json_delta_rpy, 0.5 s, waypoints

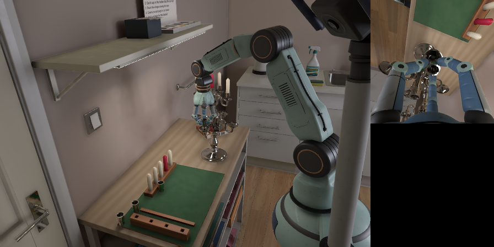R 454 -243 247, -1 -3 -100, 98 -18 0, 23, tips 0 -17 146, 17 10 146, -17 11 146. Base. Camera 82 816 775, 37 -82 -43, -92 -39 -4

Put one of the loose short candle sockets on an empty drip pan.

{"arm": {"position": {"x": 0.3, "y": -0.2, "z": -11.6}, "grip": 0.05, "thumb": {"thumb_x": 0.0, "thumb_y": 11.0, "thumb_z": -5.0}, "index": {"index_x": -15.7, "index_y": -7.7, "index_z": -8.0}, "middle": {"middle_x": 15.8, "middle_y": -8.4, "middle_z": -8.0}}, "base": {"forward": 0.0, "left": -0.1, "turn_left": 0.0}}
